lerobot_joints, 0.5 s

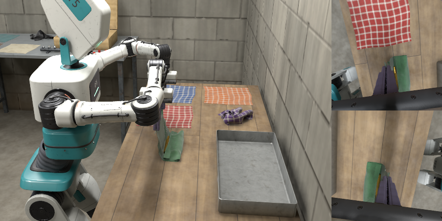R joints 94 9 -81 98 95 -99 5, 382 25 144, 0 0 -100, -100 10 0, 2. L joints 98 56 -85 115 99 -99 -35, 402 238 145, 0 0 -100, 100 -10 0, 2. Torso joints 323. Base. Camera 432 -1441 876, -1 91 -41, 100 1 0
{"right_j1.pos": 93.9, "right_j2.pos": 9.2, "right_j3.pos": -80.5, "right_j4.pos": 97.6, "right_j5.pos": 95.4, "right_j6.pos": -99.3, "right_j7.pos": 4.7, "right_grip.pos": 2, "left_j1.pos": 97.9, "left_j2.pos": 55.8, "left_j3.pos": -84.8, "left_j4.pos": 115.2, "left_j5.pos": 99.4, "left_j6.pos": -98.5, "left_j7.pos": -35.3, "left_grip.pos": 2, "t1.pos": 323.0, "forward.pos": 0.0, "left.pos": 0.0, "turn_left.pos": 0.0}

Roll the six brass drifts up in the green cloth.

{"right_j1.pos": 94.3, "right_j2.pos": 9.1, "right_j3.pos": -80.4, "right_j4.pos": 93.0, "right_j5.pos": 94.8, "right_j6.pos": -99.9, "right_j7.pos": 0.3, "right_grip.pos": 2, "left_j1.pos": 98.2, "left_j2.pos": 52.8, "left_j3.pos": -85.1, "left_j4.pos": 109.7, "left_j5.pos": 98.6, "left_j6.pos": -98.9, "left_j7.pos": -37.7, "left_grip.pos": 2, "t1.pos": 329.1, "forward.pos": -0.1, "left.pos": 0.0, "turn_left.pos": 0.0}
